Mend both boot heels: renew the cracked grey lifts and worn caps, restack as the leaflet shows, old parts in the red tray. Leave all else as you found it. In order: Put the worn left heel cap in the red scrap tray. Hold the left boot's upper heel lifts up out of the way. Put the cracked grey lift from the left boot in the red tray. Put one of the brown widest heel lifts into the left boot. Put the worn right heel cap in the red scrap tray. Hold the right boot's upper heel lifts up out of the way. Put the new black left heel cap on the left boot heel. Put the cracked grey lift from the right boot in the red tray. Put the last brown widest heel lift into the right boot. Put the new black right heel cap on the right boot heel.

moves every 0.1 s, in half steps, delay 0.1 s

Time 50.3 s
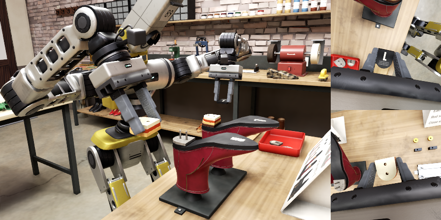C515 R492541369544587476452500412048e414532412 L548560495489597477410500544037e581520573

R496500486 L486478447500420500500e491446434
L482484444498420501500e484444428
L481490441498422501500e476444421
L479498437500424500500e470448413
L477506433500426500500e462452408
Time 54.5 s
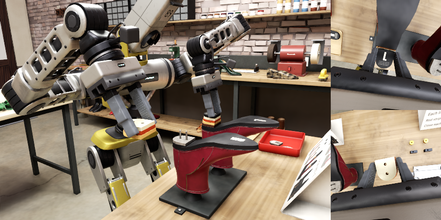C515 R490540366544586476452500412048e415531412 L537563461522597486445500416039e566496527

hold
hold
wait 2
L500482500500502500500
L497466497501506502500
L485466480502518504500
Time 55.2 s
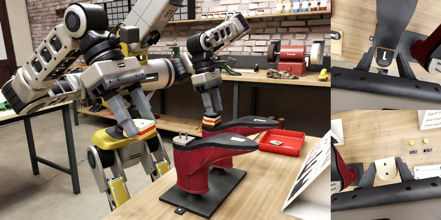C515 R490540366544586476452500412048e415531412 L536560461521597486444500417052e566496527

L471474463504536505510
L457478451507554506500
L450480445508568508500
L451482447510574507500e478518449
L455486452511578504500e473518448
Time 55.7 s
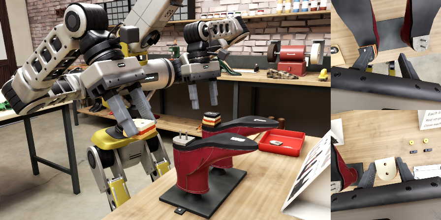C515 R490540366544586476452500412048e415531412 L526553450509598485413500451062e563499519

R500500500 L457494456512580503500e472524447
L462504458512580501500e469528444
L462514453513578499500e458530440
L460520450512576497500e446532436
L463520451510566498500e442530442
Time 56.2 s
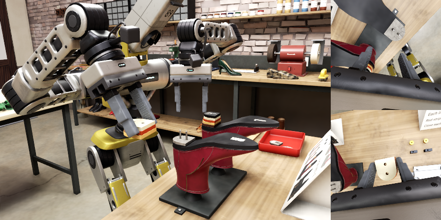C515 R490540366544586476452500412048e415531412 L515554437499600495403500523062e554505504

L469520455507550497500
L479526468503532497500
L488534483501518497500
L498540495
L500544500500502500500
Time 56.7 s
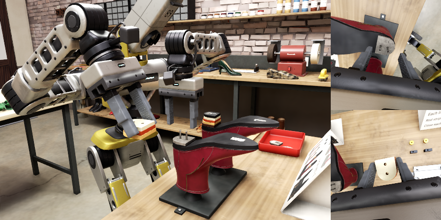C515 R490540366544586476452500412048e415531412 L509561428500600500416500555062e542512492

L500538500
L500528500
L500518500
L500512500
L500508500
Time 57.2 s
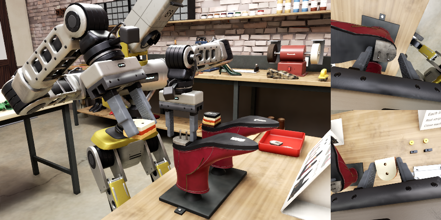C515 R490540366544586476452500412048e415531412 L509569428500600500417500555062e543517492

L500504500500500500476
hold
hold
hold
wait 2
L500484500e497488503
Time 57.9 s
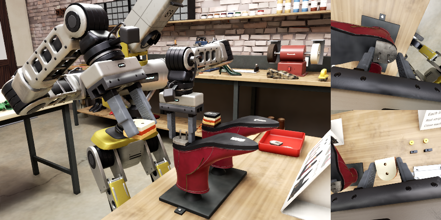C515 R490540366544586476452500412048e415531412 L509570428500600500417500555051e544517491

L500468500e493478505
L500460500
L501460502
L506462508
L515466520
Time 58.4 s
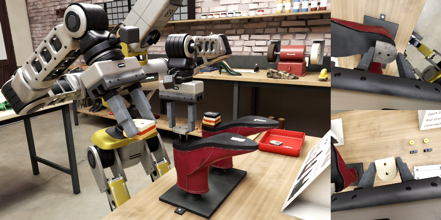C515 R490540365544586476452500412048e415531412 L509561429500600500417500555051e542513492

L533472545
L551476567
L567476584e583480575
L576478593e582480588
L579484596e580492594
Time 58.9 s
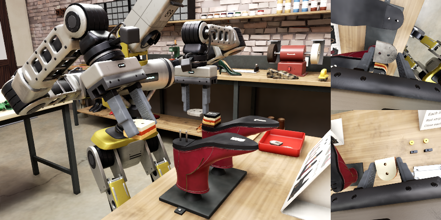C515 R490540366544586476452500412048e415531412 L522554445500600499417501555051e556508504

L583492595e573504597
L585500594e566512600
L587508593e558520603
L589518590e550528605
L592530584e541534604
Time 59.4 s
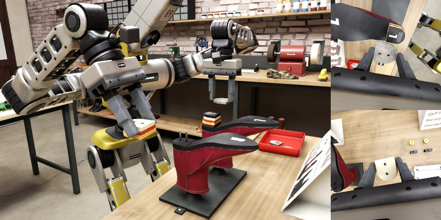C515 R490540366544586476452500412048e415531412 L545553470500600499417500555051e576510531

L590540581
L588546577
L588552575
L587556573
L583560571e497540589
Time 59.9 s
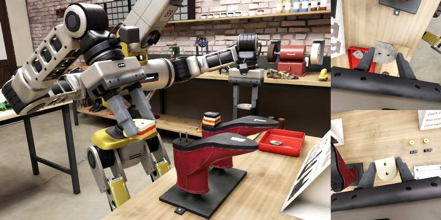C515 R490540366544586476452500412048e415531412 L569566492500600500417500555051e584522559

L583562571
L583560571
L583562571
L581562571
L582560573
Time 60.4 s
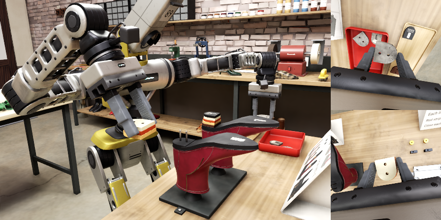C515 R490540366544586476452500412048e415532412 L592583511500600500417500555051e581533581

L580558574
L575556572
L565548563
L554538553
L537526534
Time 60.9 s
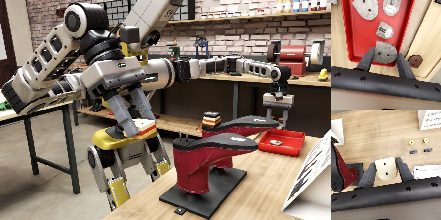C515 R490540366544586476452500412048e415532412 L612598530500600500417500555051e577538592

L521516519
L508508509
hold
hold
hold
hold
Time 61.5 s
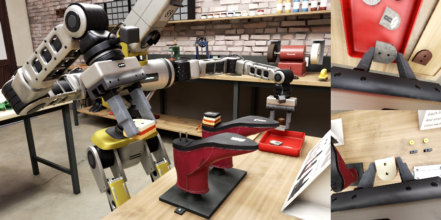C515 R490540366544586476452500412048e415532412 L616601534500600500417500555051e576539593

L499516498
L499532498
L498542501
L500540500
L500534500
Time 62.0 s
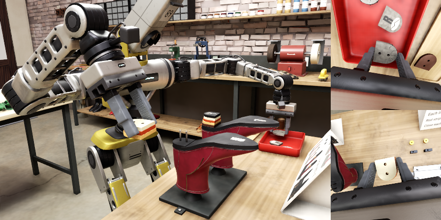C515 R490540366544586476452500412048e415532412 L616608534500600500417500555051e576540593

L500524500
L500514500
L500508500500500500510
L500504500500500500509
hold
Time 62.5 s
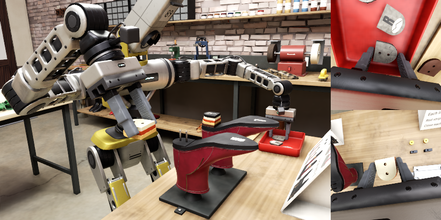C515 R490540366544586476452500412048e415532412 L616613534500600500417500555061e577540592

hold
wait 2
L500480500
L499458503
L497452503500494500500
L492456508500486500506
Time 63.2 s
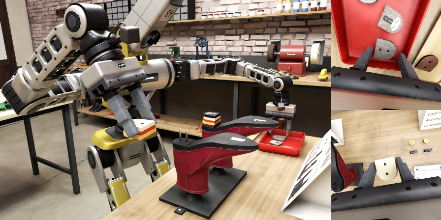C515 R490540366544586476452500412048e415532412 L616607534500600500416500555060e576540593

L479460518500466500500
L469466529500446500500
L463472536500432500500
L461478537501424502500
Re499500498 L461490535499420503500e467514539
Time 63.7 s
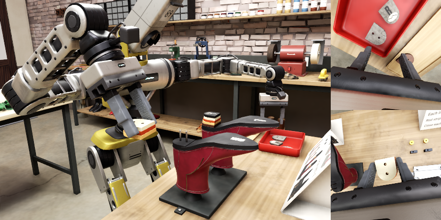C515 R490540366544586476452500412048e415532412 L609597541501600500401501512066e571540601

L458504534498418501500
L455514533500418500500
L454522535501422502500
L457524532501434502500
L462522528501446502500
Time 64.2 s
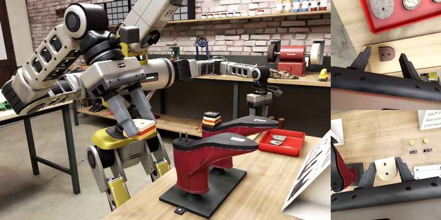C515 R490540366544586476452500412048e415532412 L597600550500600500419500441066e561543611

L471518519500464500500
L483514512500478500500
L493506505
hold
L500500500
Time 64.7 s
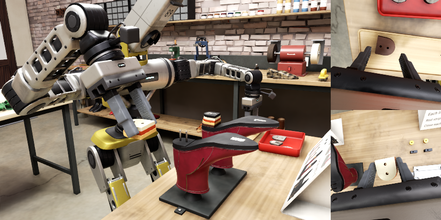C515 R490540366544586476452500412048e415532412 L592604554500600500436500423066e555544616

hold
L500502500
L501512502
L499522503e498506501
L499532503
L500534500
L500528500
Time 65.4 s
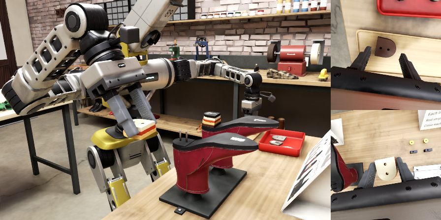C515 R490540366544586476452500412048e415532412 L592608555500600500436500424066e555544616

L500520500
L500512500
L500506500
hold
hold
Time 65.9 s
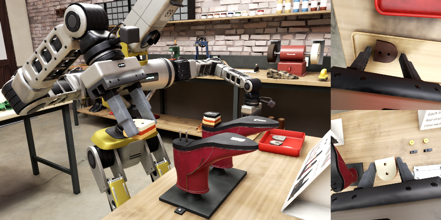C515 R490540366544586476452500412048e415532412 L592613555500600500436500424066e556544615

L500500500500500500472
hold
hold
hold
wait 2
L500484500500502500500
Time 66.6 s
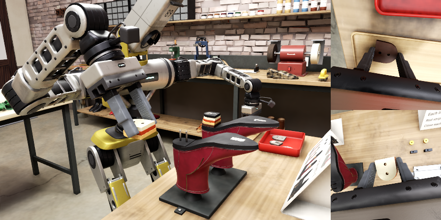C515 R490540366544586476452500412048e415532412 L592613555500600500436500424051e556544615

L497468497
L485460480500506500500
L473454459500512500500
L462442438500518500500
L451432423500522500500
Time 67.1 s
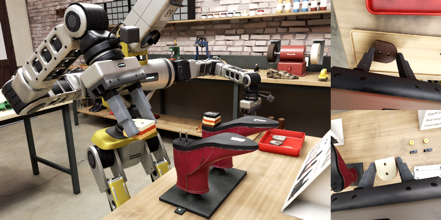C515 R490540366544586476452500412048e415532412 L589605550500600500432500427051e557543615

L447428418501524502500
L446426417501524502500
L445428415498526501500
L445430415498528501500
L444432413501530502500e557458405
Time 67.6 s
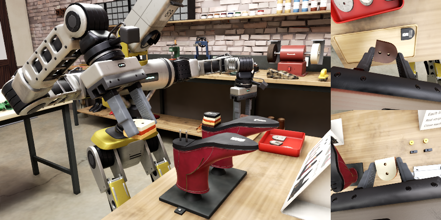C515 R490540366544586476452500412048e415532412 L574585528501600500417500444051e572539600

L444432413501532502500e548448396
L444434413500532500500e536442393
L444438411498532501500e524444389
L443442409498534501500e511446386
L442444407498534501500e500448384
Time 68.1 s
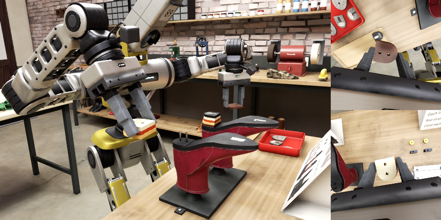C515 R490540366544586476452500412048e415531412 L559567504500600500404500471051e583525571

L441450406500534500500
L440456402500536500500
L437466401498536501500
L437472401498536501500
L436480399498534501500e449474394
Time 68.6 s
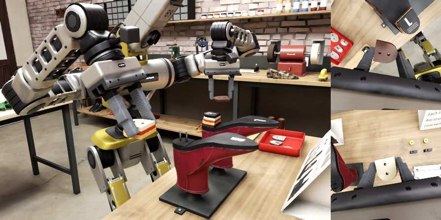C515 R490540365544586476452500412048e415532412 L542554478500600501400500505051e579513538

L434490398497534499500
L434498398497534499500
L433506396498532501500
L434514398498528501500
L436518404497526499500e417510421
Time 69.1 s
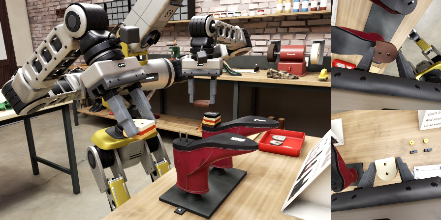C515 R490540366544586476452500412048e415532412 L523551450500600501407499536051e562510509

L444520417497522499500e421512434
L457520432497518499500e432516449
L473516453497514499500e451510467
L486512473497508499500
L495506489
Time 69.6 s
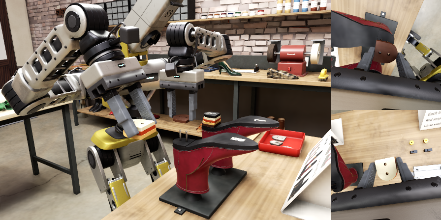C515 R490540365544586476452500412048e415532412 L509556430500600500416500554051e542513492

L501504497500502500500
hold
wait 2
L500500500
L500502500
L501506502
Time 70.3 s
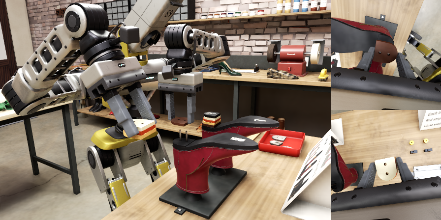C515 R490540366544586476452500412048e415532412 L508557428500600500417500555051e541514492

L503512501500498500500
L503516501
L501516502
L501514502
L500514500
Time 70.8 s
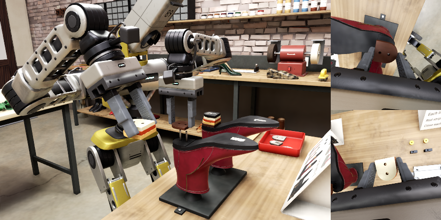C515 R490540366544586476452500412048e415532412 L509560429500600500416500555051e542515492

L500518500
L500522500
L502526499
L500536500
L500530500
